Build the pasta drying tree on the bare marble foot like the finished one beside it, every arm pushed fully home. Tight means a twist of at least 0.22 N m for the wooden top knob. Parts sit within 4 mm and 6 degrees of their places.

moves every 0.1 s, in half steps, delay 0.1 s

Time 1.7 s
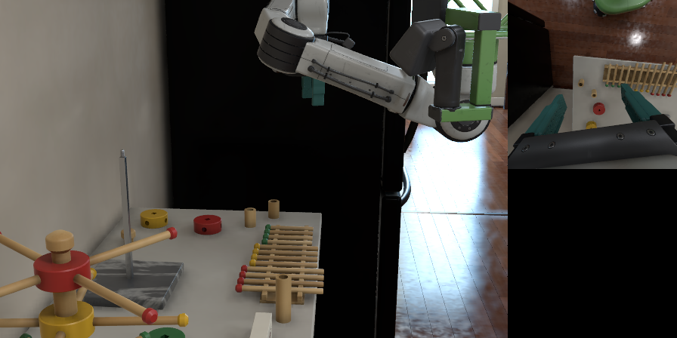C516 R536588696500600500516500401094e516544618

hold
E510500
E535500
E568499
E595499
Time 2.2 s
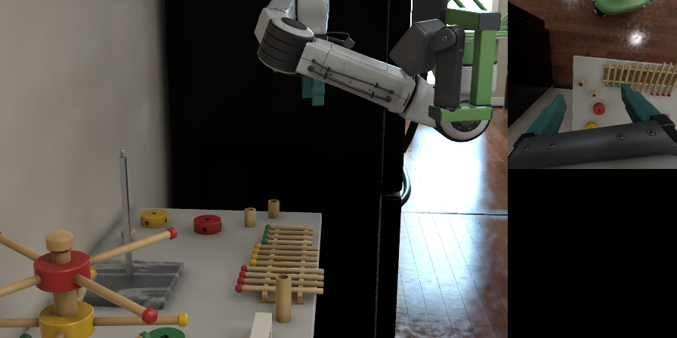C516 R536588696500600500516500401094e516544618

E607499
E598499
E572499
hold
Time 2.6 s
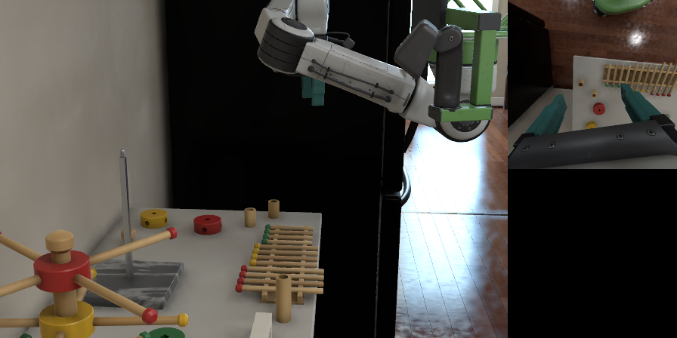C516 R536588696500600500516500401094e516544618

hold
hold
hold
hold
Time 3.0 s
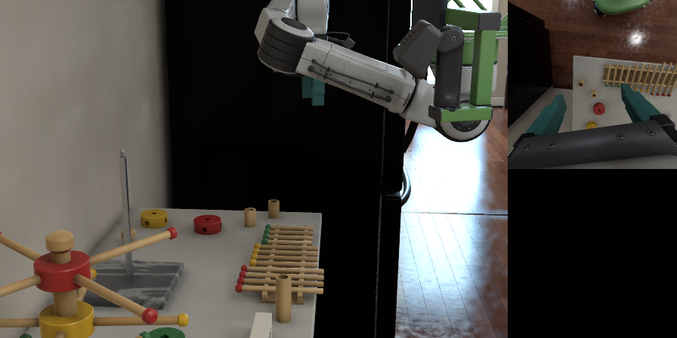C516 R536588696500600500516500401094e516544618

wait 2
R496496504504500498500
R493490509510502495500
R482478520523504488500
R472466530539504481500
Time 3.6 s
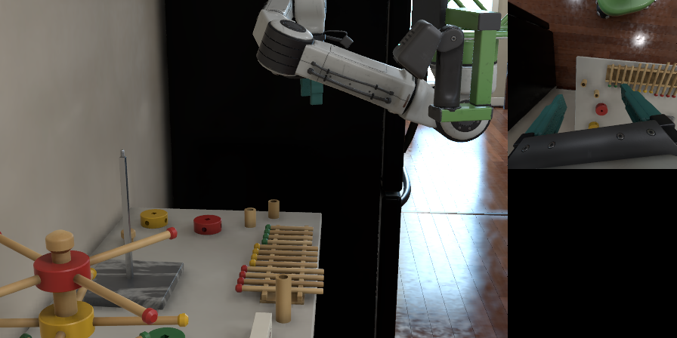C516 R535586699504600508515508401094e515547615

R459450542554508473500
R450434552568510470500
R444422555578510471500e483602463
R440414553584508475500e488612475
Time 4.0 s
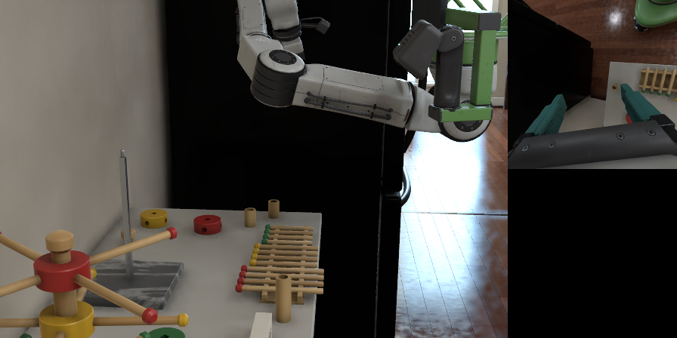C516 R525573709525582551514549414094e511564607

R436408548588506476500e493620491
R433406542590504478500e501626508
R431406534591500480500e508626525
R428408526591494482500
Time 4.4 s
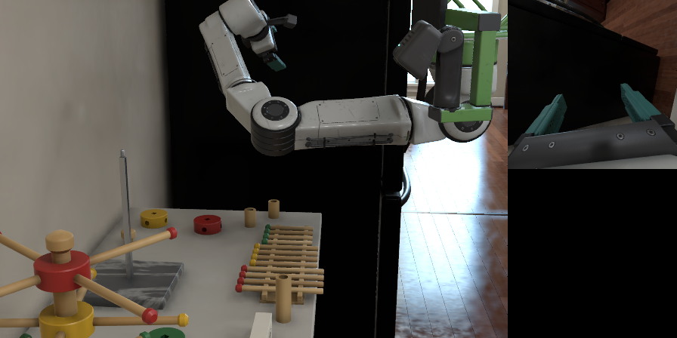C516 R512555717537539585522585452094e510583606

R425410516591488482500
R422410507591482482500
R419412495589476480500
R416414485585470479500
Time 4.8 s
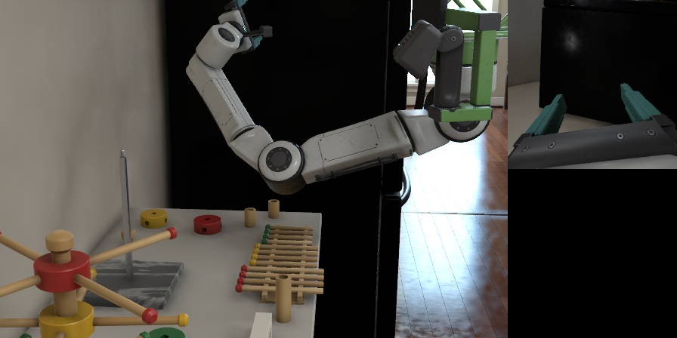C516 R493534719526467591536590523094e518613623

R415420473582464477500
R415432463578460471500
R422454456567458466500
R432470454559460463500e576534610
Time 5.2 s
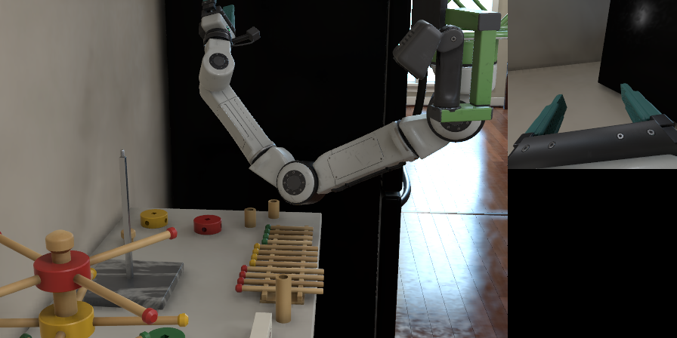C516 R475520711492422562536556575094e531626646

R443488447551464462500
R455508440543466460500
R462524429539466459500
R469546416536464453500
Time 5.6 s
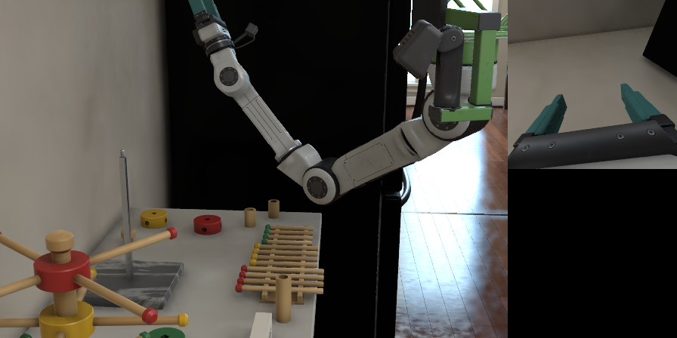C516 R465521700461414533526524594094e543629661

R475568400532462447500
R485590393525460440500
R493602390519462434500
R504612401512468427500
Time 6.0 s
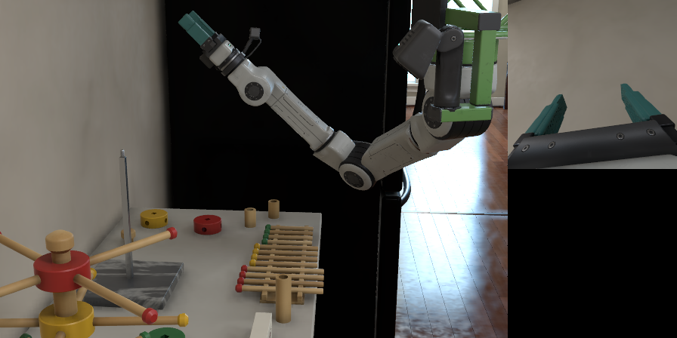C516 R460537679426433501503499600094e567626683

R512618407509472419500
R527624417511478413500e584390569
R540628422513484411500e567380559
R552628427514488410500e544376544
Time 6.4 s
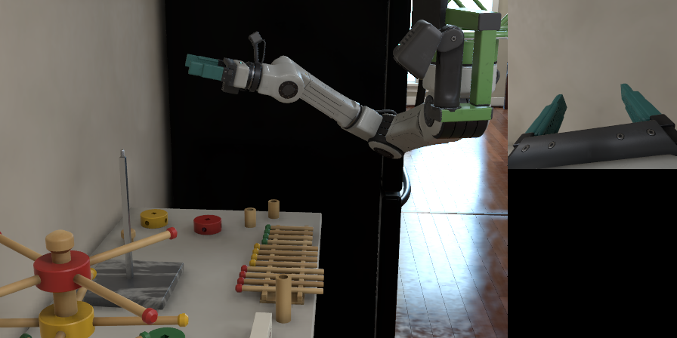C516 R465566658402493482482498598094e590605701

R560626431515490412500e519376531
R571618440517492414500
R578608447517494418500
R573588458516496430500
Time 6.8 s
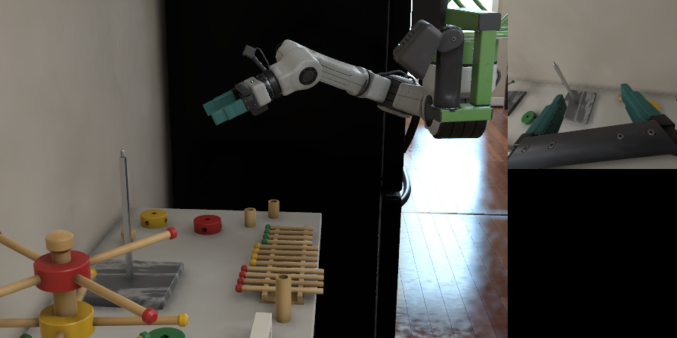C516 R479591645418553479476501597094e591581705

R561568467515498445500
R544544478513500461500
R525524488506500477500
R512510495503500490500
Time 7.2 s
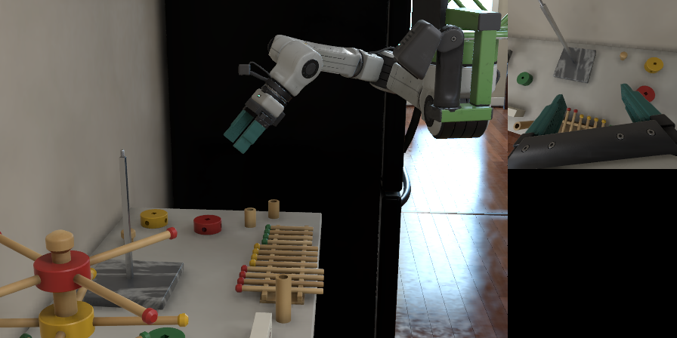C516 R489602640437577485476500597094e586570704

R504502498
hold
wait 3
R500498500
R500490500e500490500
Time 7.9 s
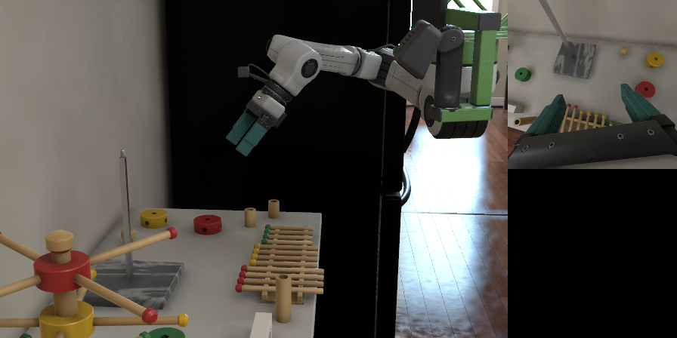C516 R489602640439578485476500597094e585570704

R500474500e500476500
R500460500e500462500
R500450500e498454500
R500446500e498450500
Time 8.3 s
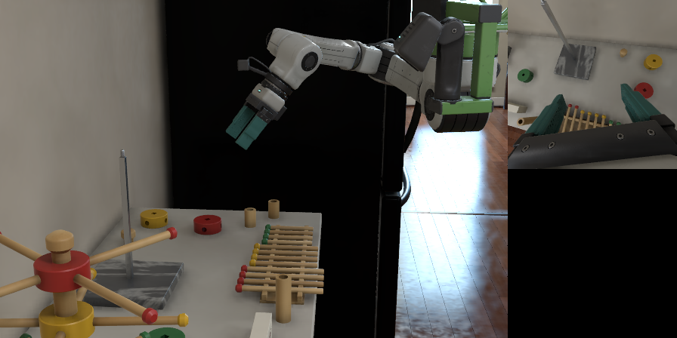C516 R489596640439578485476500597094e585562704

R500450500e500452500
R500456500e500454500
R502456500e500454500
R502454500e500454500
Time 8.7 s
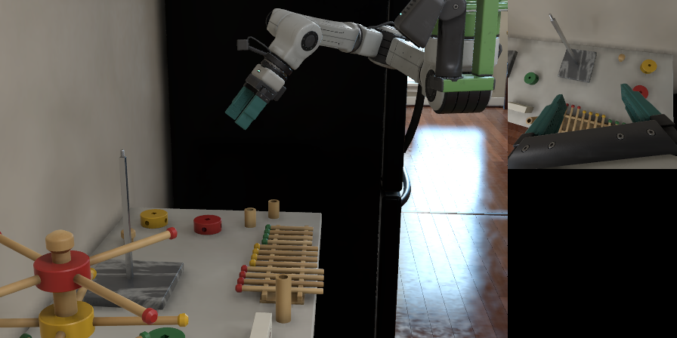C516 R489585640439578485476500597094e585552704

R500456500e500456500
R500468500e500464500
R500484498e498480500
hold
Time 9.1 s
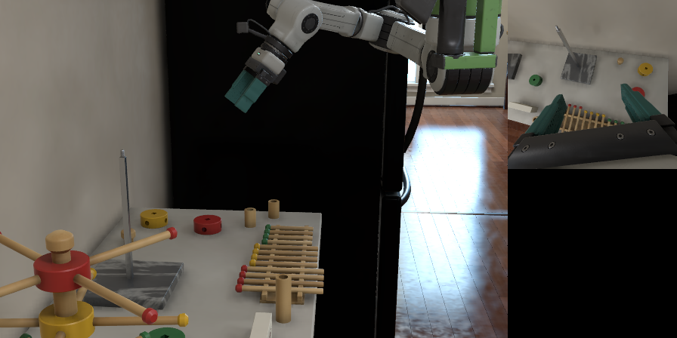C516 R489578640439578485476500597094e585545704

R500498500
hold
hold
hold
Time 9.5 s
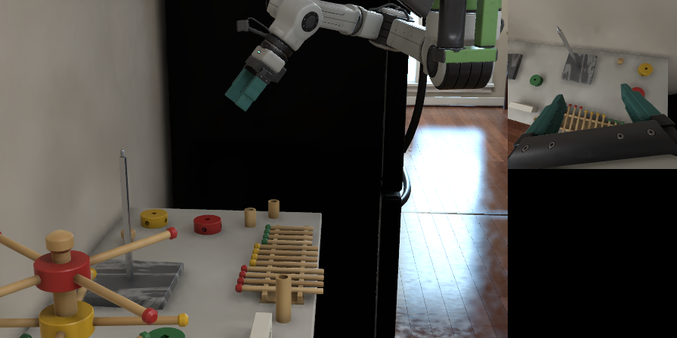C516 R489577640439578485476500597094e585545704

B502495501
B507483505
B512469509
B516458511
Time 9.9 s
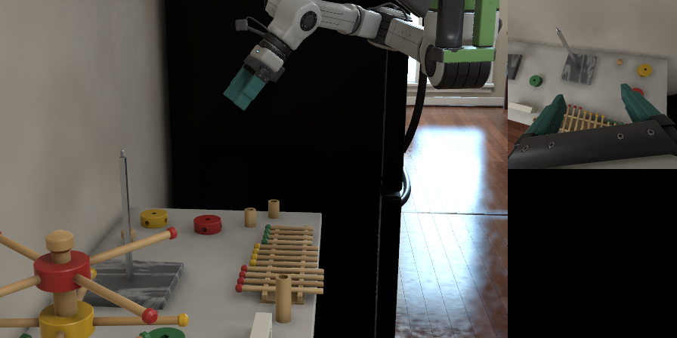C516 R488577641439577485476499597094e583545706

B519452513
B520450514
B519453513
B515461510
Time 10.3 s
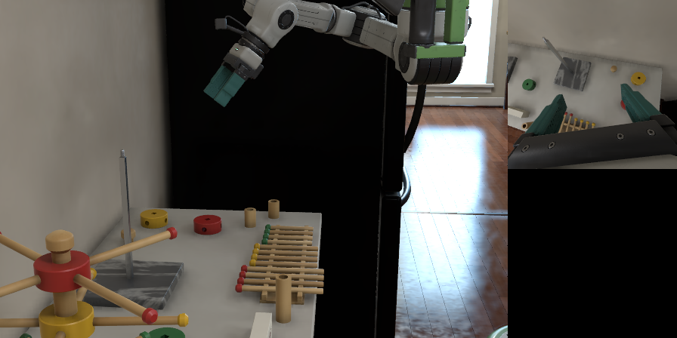C516 R475577653439578482472500596094e568545721

B511473507
B505487504
hold
hold
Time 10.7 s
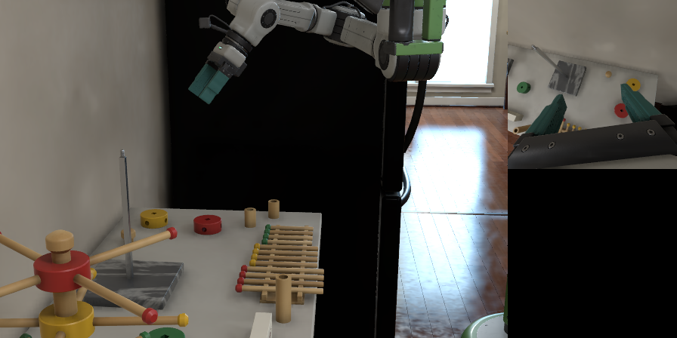C516 R468578660440578481470500595094e559545730

hold
hold
hold
R504504494500500500460
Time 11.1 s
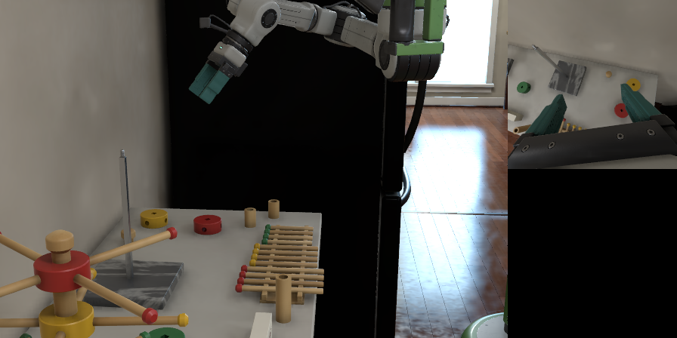C516 R468577659440578481470500595094e559545730

R508510486500498500460
R518524470500494500460
R527538452498486500461
R539554429496474500500
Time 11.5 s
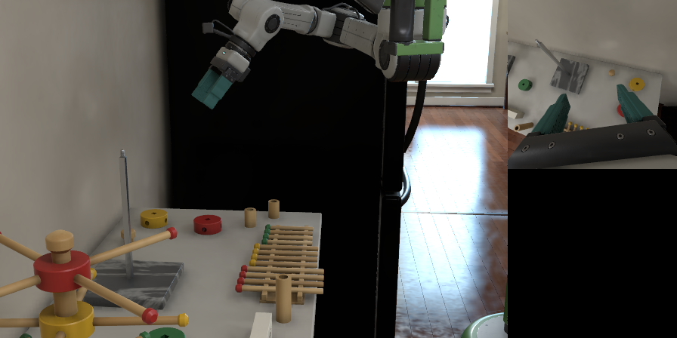C516 R471581655440577479467500594077e559546730

R549564415494462502500
R555568405494456502500
R556570401494454504500
R556572399494454504500
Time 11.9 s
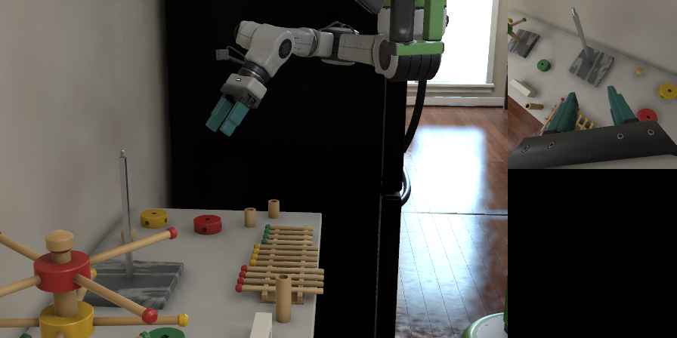C516 R481595636448576461442502581052e556558729

R556574403494454504500
R557574405492454504500
R557576405492456504500
R555578405492458504500
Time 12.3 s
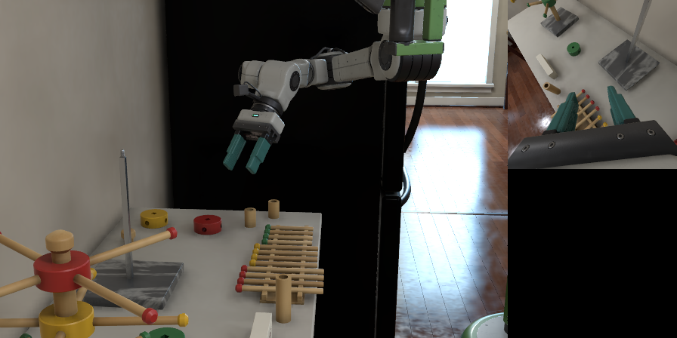C516 R493611616462571441418503557052e552573725

R553580407494458504500
R553578407492460504500
R555574407490462506500
R553570409488466506500
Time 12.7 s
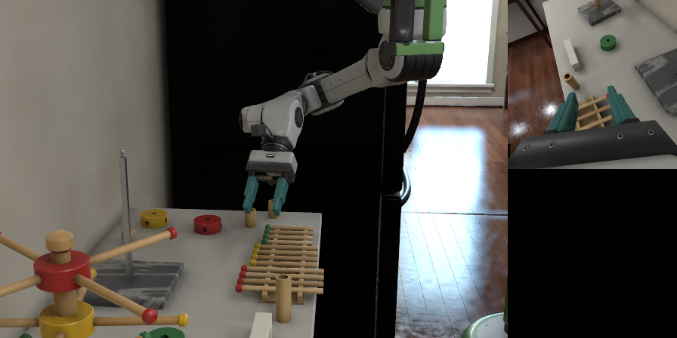C516 R504628595479567428405503530052e544587717

R547566413488472506500
R535556425492482504500
R523544442496490502500
R511528464
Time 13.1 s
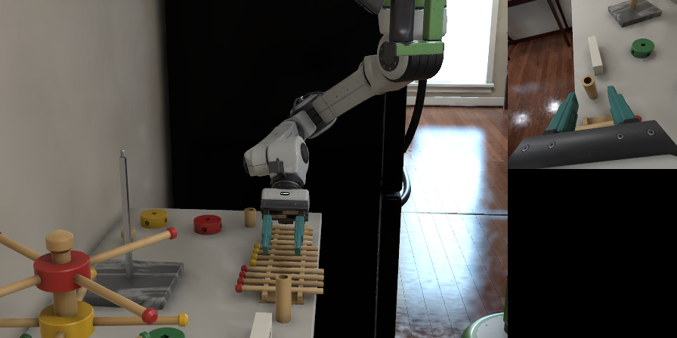C516 R513641578490561421401500513052e538599706

R506516480
R502506492500500500500
R500500498
hold
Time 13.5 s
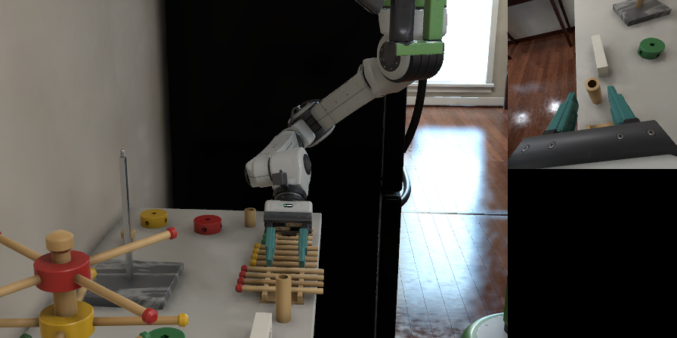C516 R514644574491560421401500512052e536604701

hold
hold
R500502496
R498508488
R498518476
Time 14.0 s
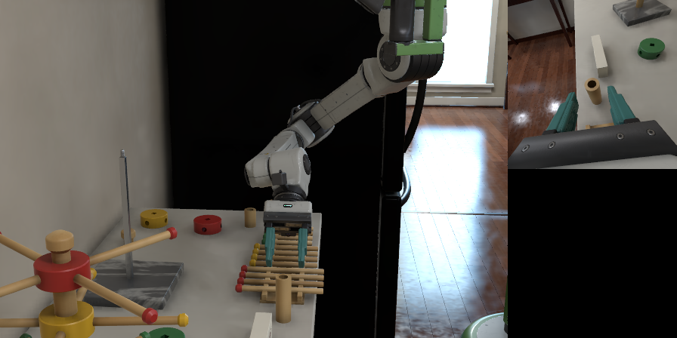C516 R514645573491560421401500512052e536604700

R495526466
R495528462
R495526464500500502460
R498518474500500502460
